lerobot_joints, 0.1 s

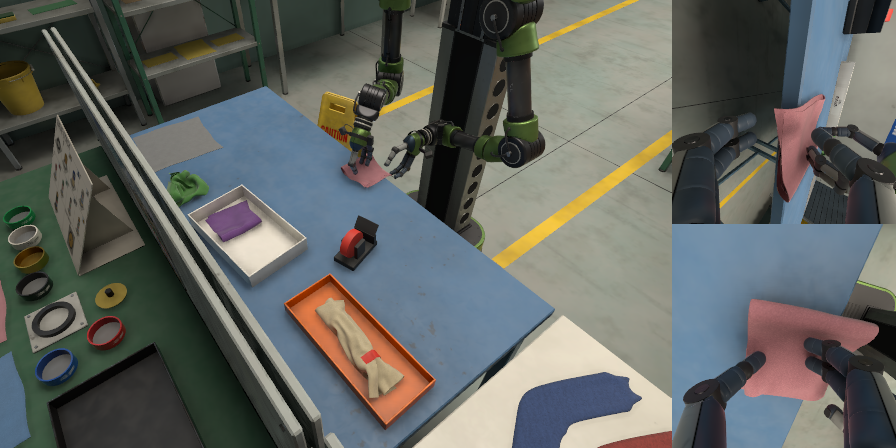R joints -37 -7 122 -12 -76 -164, 403 -2 33, 1 1 -100, -94 -34 -2, 42, tips 0 -29 145, 12 30 147, -12 31 147. L joints -93 -30 105 -99 -95 -77, 302 51 5, 87 0 -50, 50 0 87, 60, tips 0 39 145, 12 -38 146, -12 -38 146. Torso joints 578. Base. Camera 1140 888 944, -40 -57 -72, -80 60 -3
{"right_j1.pos": -37.3, "right_j2.pos": -6.9, "right_j3.pos": 122.3, "right_j4.pos": -11.6, "right_j5.pos": -76.0, "right_j6.pos": -163.9, "right_grip.pos": 33, "right_thumb_x.pos": 0.0, "right_thumb_y.pos": -28.7, "right_thumb_z.pos": 145.4, "right_index_x.pos": 11.5, "right_index_y.pos": 29.8, "right_index_z.pos": 147.3, "right_middle_x.pos": -11.5, "right_middle_y.pos": 30.6, "right_middle_z.pos": 147.4, "left_j1.pos": -92.5, "left_j2.pos": -29.6, "left_j3.pos": 105.5, "left_j4.pos": -99.2, "left_j5.pos": -94.9, "left_j6.pos": -76.7, "left_grip.pos": 47, "left_thumb_x.pos": 0.0, "left_thumb_y.pos": 38.9, "left_thumb_z.pos": 145.3, "left_index_x.pos": 11.5, "left_index_y.pos": -38.0, "left_index_z.pos": 146.4, "left_middle_x.pos": -11.5, "left_middle_y.pos": -37.6, "left_middle_z.pos": 146.5, "t1.pos": 577.8, "forward.pos": 0.0, "left.pos": 0.0, "turn_left.pos": 0.0}

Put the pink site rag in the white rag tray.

{"right_j1.pos": -35.6, "right_j2.pos": -8.3, "right_j3.pos": 127.1, "right_j4.pos": -14.5, "right_j5.pos": -77.4, "right_j6.pos": -161.5, "right_grip.pos": 32, "right_thumb_x.pos": 0.0, "right_thumb_y.pos": -28.6, "right_thumb_z.pos": 145.4, "right_index_x.pos": 11.5, "right_index_y.pos": 28.5, "right_index_z.pos": 147.2, "right_middle_x.pos": -11.5, "right_middle_y.pos": 28.9, "right_middle_z.pos": 146.8, "left_j1.pos": -91.4, "left_j2.pos": -28.5, "left_j3.pos": 104.5, "left_j4.pos": -99.5, "left_j5.pos": -93.8, "left_j6.pos": -76.5, "left_grip.pos": 48, "left_thumb_x.pos": 0.0, "left_thumb_y.pos": 38.9, "left_thumb_z.pos": 145.3, "left_index_x.pos": 11.5, "left_index_y.pos": -37.6, "left_index_z.pos": 146.4, "left_middle_x.pos": -11.5, "left_middle_y.pos": -37.7, "left_middle_z.pos": 146.5, "t1.pos": 577.9, "forward.pos": 0.1, "left.pos": 0.0, "turn_left.pos": 0.0}
